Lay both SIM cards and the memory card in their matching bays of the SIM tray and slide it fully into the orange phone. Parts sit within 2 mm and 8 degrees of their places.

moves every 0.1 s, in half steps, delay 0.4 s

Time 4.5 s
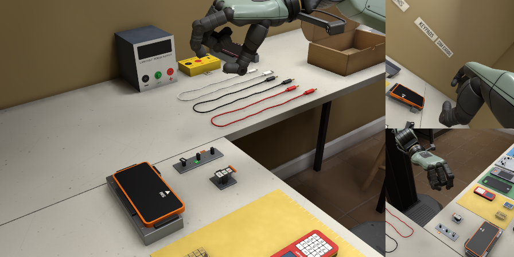C532 R502564403440579490426440470029t522522630i522588630m508553590r486549580e638563418

R487540511499500473500
R487542511499500473500t500504500i501495500
R487544511499500473500t500503500
R488544513499500473500t500506500i501495500
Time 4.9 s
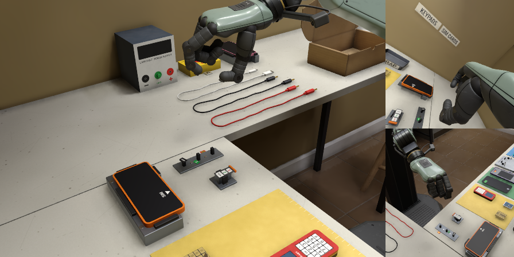C532 R500573406461591489413459472023t522526628i523583630m508553590r486549580e628562419

R488544513499500473500t500503500
R489542510499500473500t500503500i500496500
R490538508498502477500t500502500
R493526505499502485500t500503500
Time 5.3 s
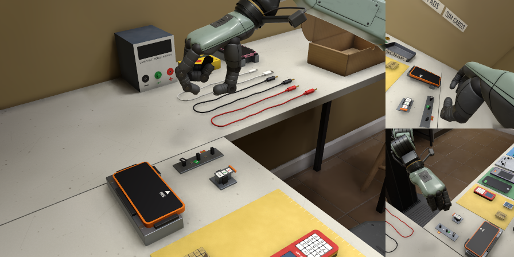C532 R498583408481597487407478472015t522532629i524578631m508553590r486549580e617560420

R499510503t500503500
Rt500500499i500498499m500500499
Rt500502498i501496498m500500497r500500498
Rt500501500i500500501m500500499r500500501
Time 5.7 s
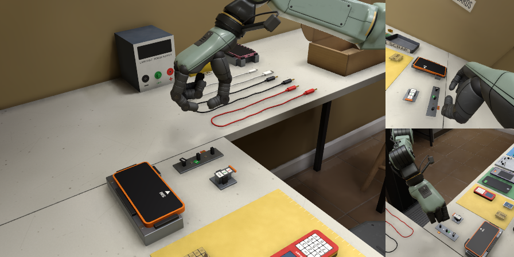C532 R496592411500599484404496473008t522536629i524573631m508553590r486549580e607557422

Rt500500501i500500501m500500501r500500501
Rt500502500i500499500m500500499r500500499
Rt500501500i500501500m500500501r500499500
Rr500500501
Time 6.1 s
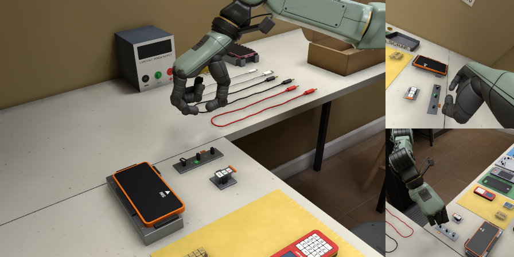C532 R496594411503599484404498473005t522538628i524571630m508553589r486549579e606557422

Rr500500501
R499504498500506500500
R499512496500516500500
R500518494500526500500
R498520490500532500500
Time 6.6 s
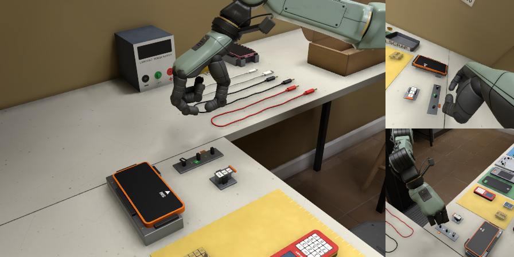C532 R496594411503599484404498473004t523540628i524572631m508552589r486548580e606557422

R498522490500534500500
R498522490501534502500
R499522492501534502500i500501500
R499522492500534500500
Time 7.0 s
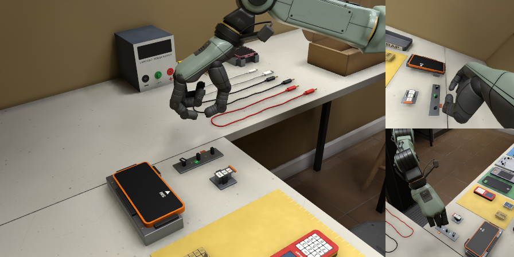C532 R496597410501599484401499488004t523540628i524572631m508552590r486548580e608558421

R499520492500534500500
R498522490502534499500
R498524490502534499500t500499500
R497522492501534502500
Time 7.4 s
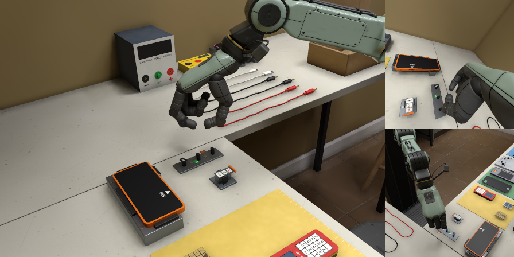C532 R495602408496599484401498514004t523540628i524573631m508552590r486548580e613559418

R497520492501534502500
R498522490500534500500
R498520490500532500500
R499518492500528500500
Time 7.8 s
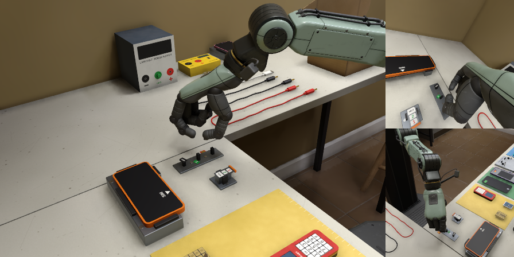C532 R495607406492599486408499540005t523539628i524573631m508552590r486548580e614559415

R498512494500520500500
hold
hold
hold
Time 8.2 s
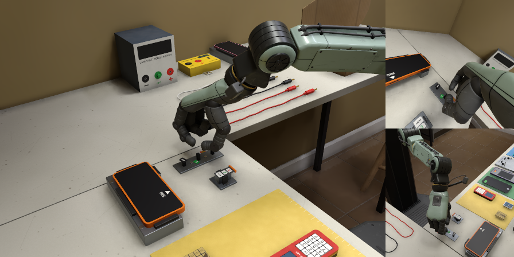C532 R494611404489599488421498562005t522539628i524573631m508552590r486548580e612559413

hold
hold
hold
hold
hold
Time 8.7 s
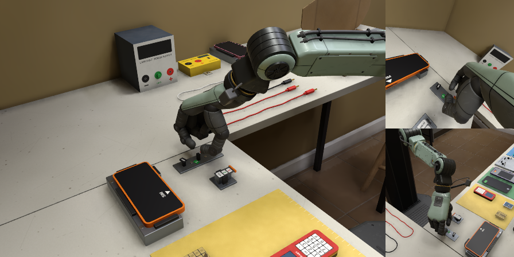C532 R494612404488599489425498566005t522539628i524573631m508552590r486548580e610558411

R493510494500502500500
R486520486500504500500
R490524489
R499524496
R502518499
R500512500
R500508500
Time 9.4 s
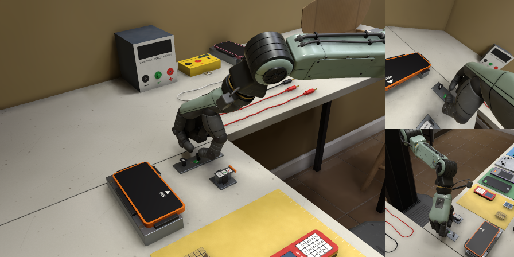C532 R492614403488599489426498567005t522539628i524573631m508552590r486548580e608557411

hold
Ri499501500
hold
Rt500501501i500499500
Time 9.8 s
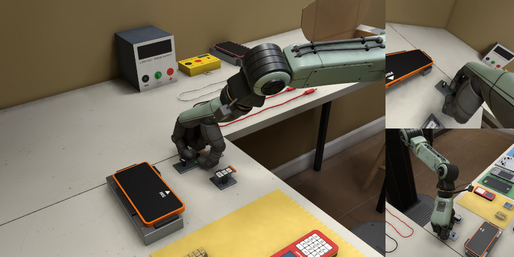C532 R492619402488599489426498567005t522539628i524573631m508552590r486548580e608557410

Rt500504501i501495500
hold
Ri500495500
Rt499502500i500495500
Rt500499500i500499499
Rt500500499i500499498m500500497r500500497
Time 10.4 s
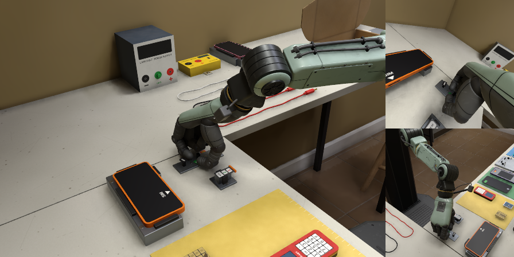C532 R492619402488599489426498567004t523540628i524573630m508552590r486548580e608557410

Rm500500496r500500496
Rt500502500i500497500
Rm500500496r500501497
hold
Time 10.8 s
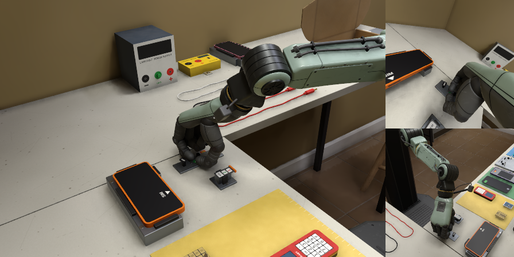C532 R492618402488599489426498567000t522542629i524569631m508552590r486548580e608557410

R502502499
R502496499t500501500i500498499r500500499
R502488499
R500476500m500500501r500500501
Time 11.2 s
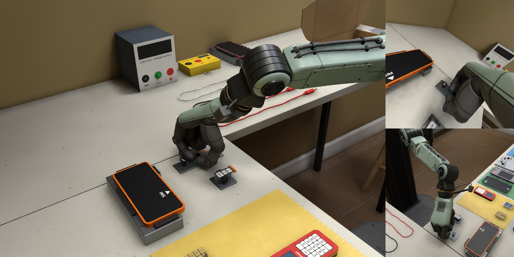C532 R492619402488599489426498568000t522542628i524568631m508553585r486549576e608557410

R504470499499502498500i500499499
R519472489500512500500m500500502
R537478478502522499500r500500501
R548486469502526499500
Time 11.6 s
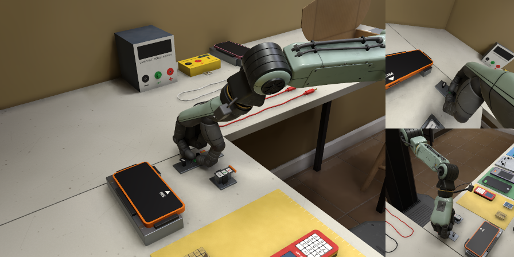C532 R492617402488599489426498567000t522542629i524568631m508553583r486549574e608557410

R552488466500530500500m500500501
R553492465499530498500
R550494469499528498500r500499501
R540494475499524498500m500500501
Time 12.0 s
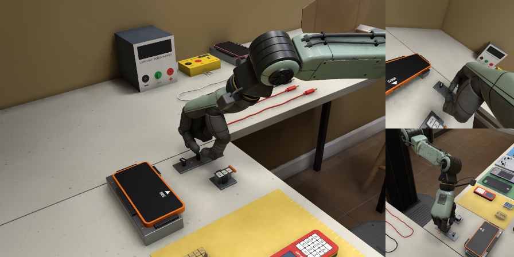C532 R496612400487599491433498574000t522542629i524568631m508552585r486549575e610558409

R530496483499518498500
R516498490
hold
hold
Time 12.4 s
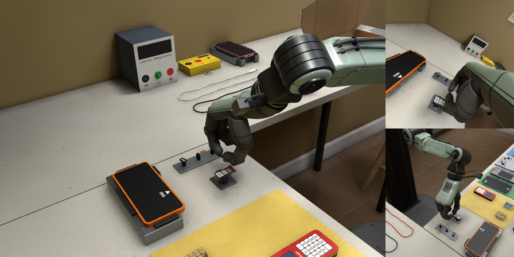C532 R507609392485599493450498587000t522542629i524568631m508552586r486549576e614559406

hold
hold
hold
hold
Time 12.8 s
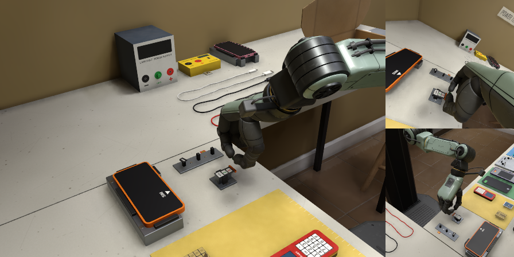C532 R511609390485599494457499590000t522542629i524568631m508552586r486548577e614559405

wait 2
R487508494
R476516487
R476520486502498499500
R481520490
R492512496
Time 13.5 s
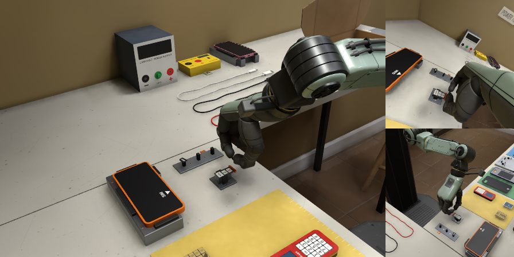C532 R511609390485599494457499590000t522542629i524568631m508552586r486548577e614558405

R497502499
hold
hold
R500502500
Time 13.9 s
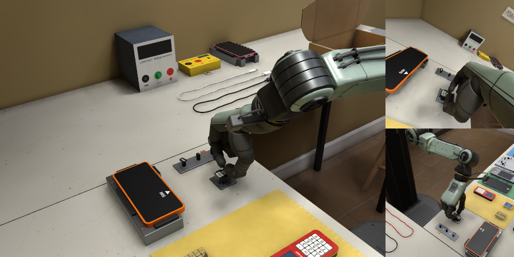C532 R507612387486599495457498590000t522542629i524568631m508552586r486548577e609557403

R500504500
hold
hold
hold
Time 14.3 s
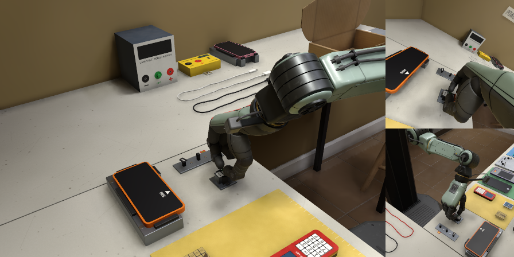C532 R506613387486599495456498590000t522542629i524568631m508552586r486548577e609557402

Rt500501500i500499500
Rt501500500i500499500
Rt500499500i500501500
hold
Rt500498500i500503500
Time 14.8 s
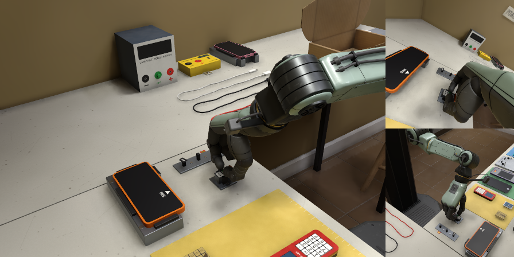C532 R506614387486599495456498590000t522542629i524568631m508552586r486548577e609557402

Ri500504500m500500502r500500502
hold
Rm500500502r500500502
hold
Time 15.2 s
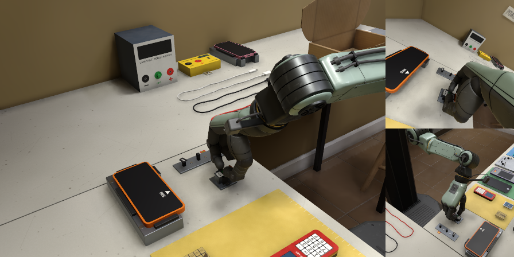C532 R506614387486599495456498590000t523541629i524569631m508552586r486548577e609557402

Rt500501500m500500501r500500501
hold
hold
R498492505504500500500
R495486510513502501500
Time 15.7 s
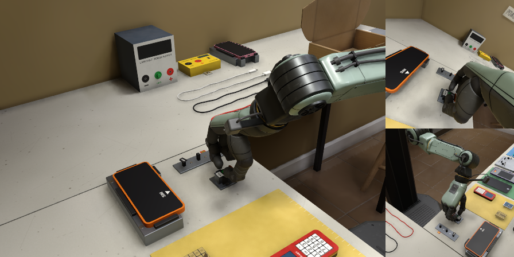C532 R506614387486599495456498590004t523540629i524573631m508552589r486548579e609557402

R490486514524502502500
R488490519531502503500
R487492522534504505500
R487492524534504505500
R486494520531504503500
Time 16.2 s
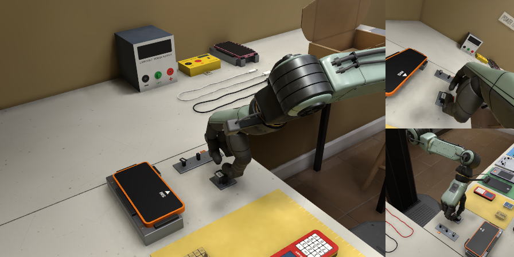C532 R505612389485599502457492590003t523541629i524573631m508552589r486548579e608556402

R489500517529504502500
R493506511518502502500
R497512503
R497508499
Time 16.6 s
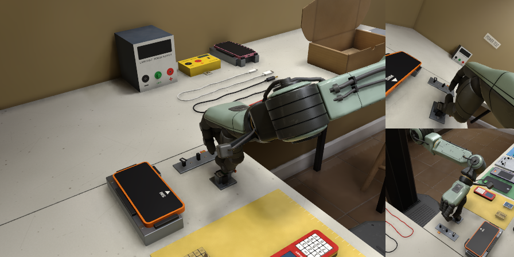C532 R503610394483596524460471587003t523541629i524573631m508552589r486548579e603554398

R497502499
R495502498
R494502496t499499500
R494502496
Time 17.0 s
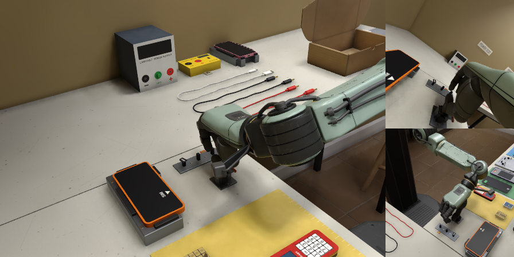C532 R501611397483591537461459583003t523541629i524573631m508552589r486548579e599552394

Rt500498500
R495502504
R494502507
R498502501
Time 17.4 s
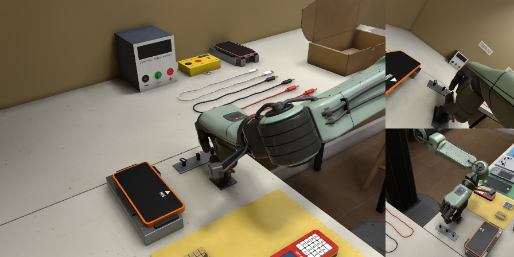C532 R500611397483591537461459583002t522541629i524573631m508552589r486548579e598551394

R502502493
R503502490
R504502492
R501502497
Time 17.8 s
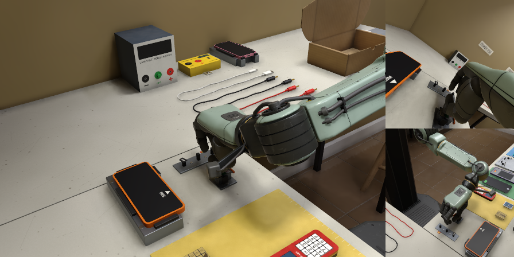C532 R499611397483591537461459583004t522540628i524573631m508552589r486548579e597550394

R497502503
R494502507t501498501
R494502507
R497502503
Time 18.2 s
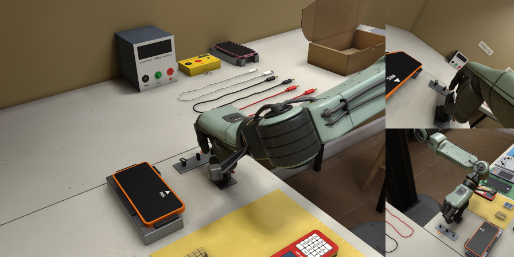C532 R500611396483591537461459583003t522541628i524573631m508552589r486548579e597550393

R501502497
R500498496t501500501
R501494497
hold
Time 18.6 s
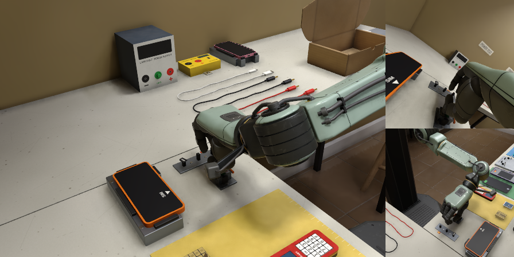C532 R499611397483591537461460583004t522539629i524573631m508552589r486548579e597550393

Rt499501499
hold
hold
R498494501497498499500
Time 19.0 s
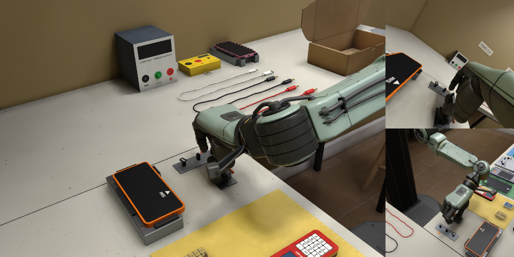C532 R499610396483591537461459583005t523539630i524573631m508552589r486548579e597550393

R494490502495496498500t500499500i499501500
R488494509490490495500
R480498514483484494500t500499500
R474500516478480493500
R472502517478478491500t500499500i500501500
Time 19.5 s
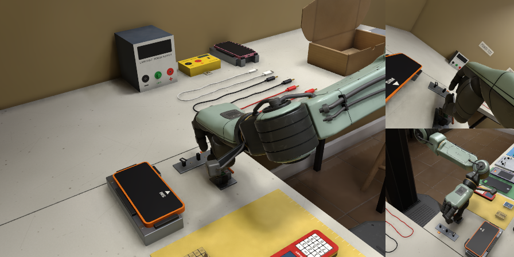C532 R499609396483592536460460583004t522540629i524573631m508552589r486548579e597550393

R472502517477478489500
R472502517477478489500t500499500i500501500
R475500513480480492500
R481500511485484495500
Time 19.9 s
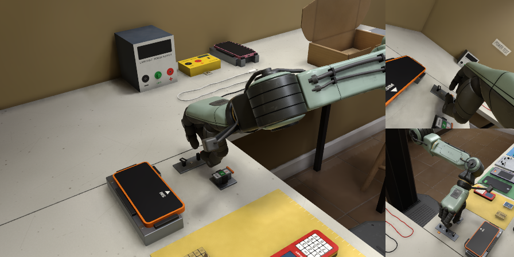C532 R494609398484597521448474581005t522539629i524574631m508552589r486548579e600553399

R489500506490492497500
hold
hold
hold
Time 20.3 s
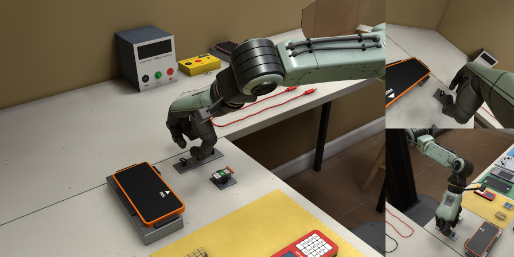C532 R489610401490599503434491575006t522538629i524575631m508552589r486548579e600554405

hold
hold
hold
hold
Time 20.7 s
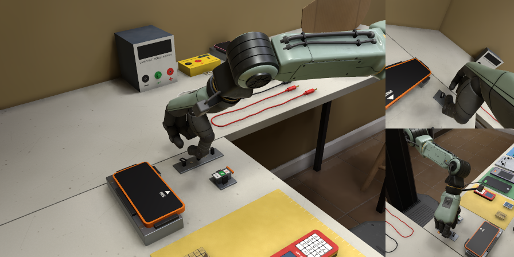C532 R488610401490600500433494574006t522538629i524575631m508552589r486548579e600554406

hold
R493506494
R488514490
R490518491
R493518494
R499514498
R500508500
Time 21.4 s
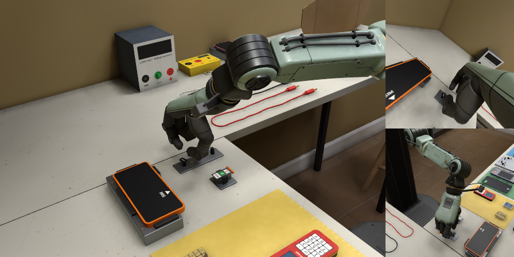C532 R487611401490600500433494574006t522538629i524575631m508552589r486548579e599553406

R500506500
R500502500
hold
hold
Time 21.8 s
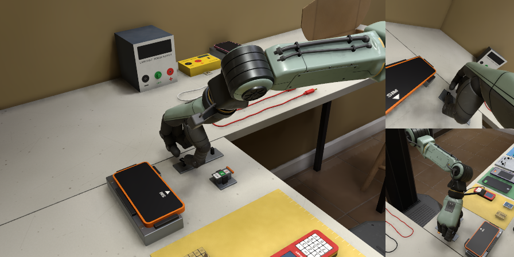C532 R486614400491600500433494574006t522538629i524575631m508552589r486548579e597552405

Rt500502500i500498500
Rt500505500i500495500
Rt500501499i500499499m500500499r500500499
Rt500499500i500499500m500500501r500500501
Rt500502500i500498500m500500501
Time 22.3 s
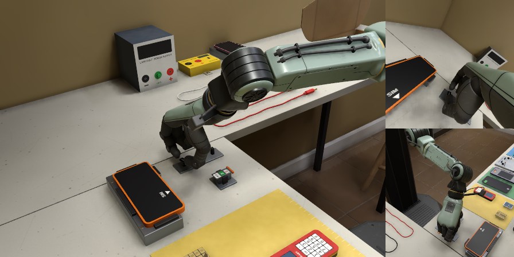C532 R486615399490600500433494574006t522538629i524575631m508552589r486548579e597552405

Rt501500500i500498500m500500499r500500499
Rm500501500r500500499
Rt500499500
Rt500501500i500499500m500500499
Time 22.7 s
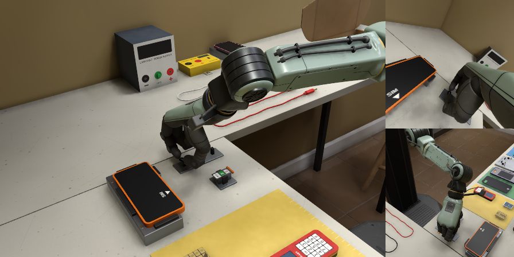C532 R486615400490600500433494574003t522540628i524572631m508552589r486548580e597552405

Rm500500501r500500501
Rt500501500m500499500
Rt500501500m500500499r500500499
Rt499500500m499500500r501500500
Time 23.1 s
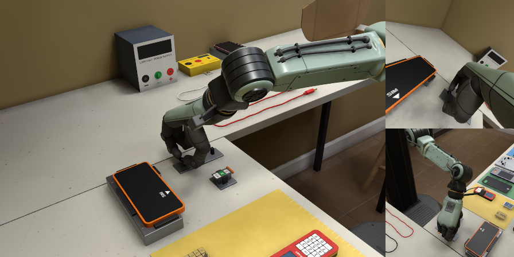C532 R486615400490600500433494574002t523541628i524570631m508553589r486548579e597552405

Rt500501500i500499500m500500499r500500499
Rm500500499r500500499
Rm500500498r500500498
R500496500
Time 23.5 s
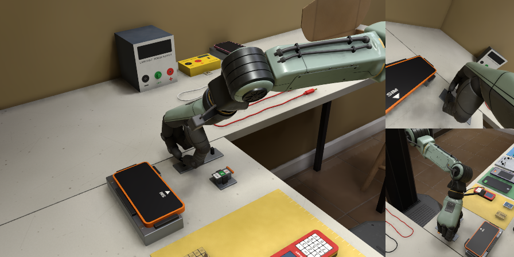C532 R486615400490600500433494574000t523542628i524569631m508552588r486548579e597552405

R501492502500504500500
R506494504498512501500
R511496507496520501500
R514498508494526502500
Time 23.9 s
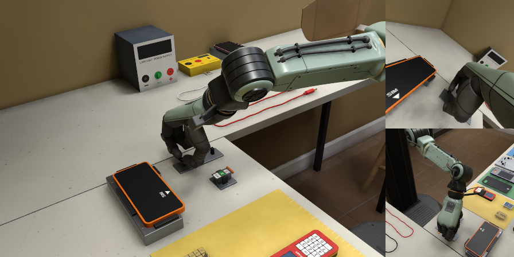C532 R486615400490600500433494574000t522542629i524569631m508552587r487548578e597552405

R514500510494528500500
R512504510494526500500
R510508509496522501500
R506514504498514501500
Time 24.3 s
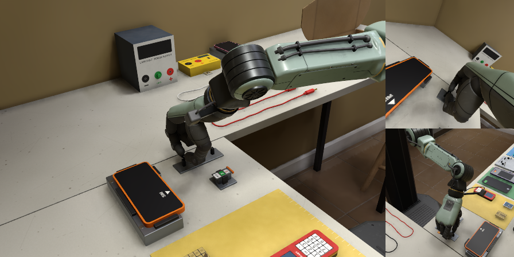C532 R487614401489599499442495581000t522542629i524569631m508552587r487548577e597552404

R503520501
R500518500
R500512500
hold
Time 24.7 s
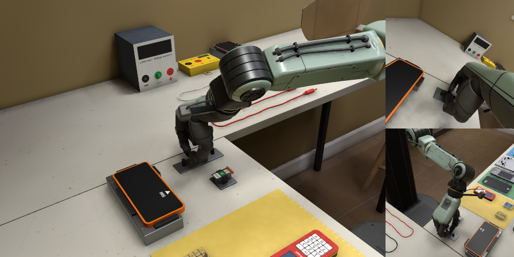C532 R490615402488599497457497590000t522542629i524569631m508552587r487548577e596552404

Rt500499500i500501500
hold
Rt500498500i500502500
Rt500496500i499505500m500500501r500500501
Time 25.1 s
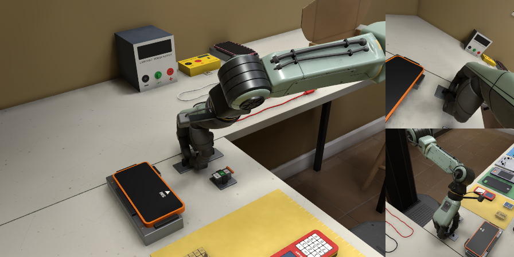C532 R490618402488599497458498591000t522542629i524569631m508552587r487548577e595551404

Ri499505500m500500502r500500502
hold
hold
Rm500500501
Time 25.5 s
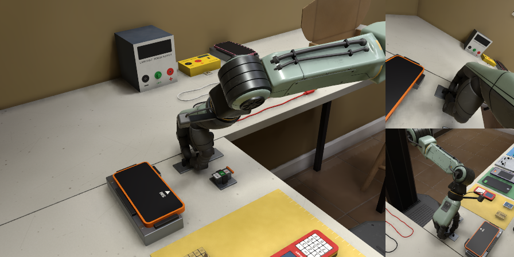C532 R490618402488599497458498591002t522541629i524570631m508552587r487548577e595551404

hold
R500494500r500500501
R500486500
R503478501
R505474502
R511480507497500503500
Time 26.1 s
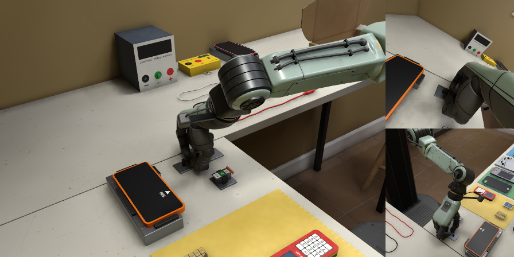C532 R490618402488599497458498591007t522537629i524575631m508552589r487548579e595551404

R515486507496500506500
hold
R503498501
hold
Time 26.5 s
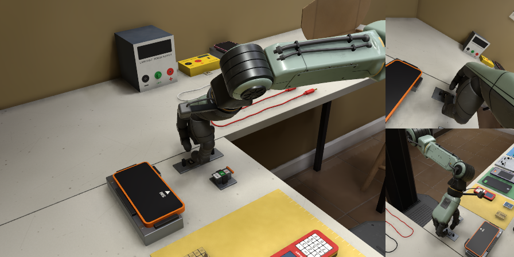C532 R491613403487599497458498591007t522537629i524575631m508552589r487548580e596552404

hold
hold
hold
hold
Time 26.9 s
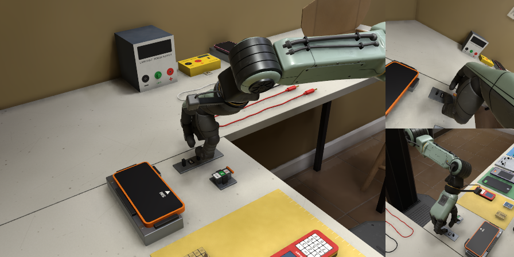C532 R493612403485599495458498591007t522537629i524575631m508552589r487548580e600554405

hold
R500500500
R498502501
R489508498501500497500
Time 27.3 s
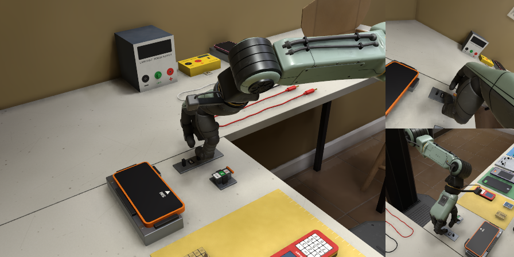C532 R493612404485599495458498591007t522537629i524575631m508552589r487548580e600554405

R480516492504500494500
R483522494
R493526498
R502522499
R502514499
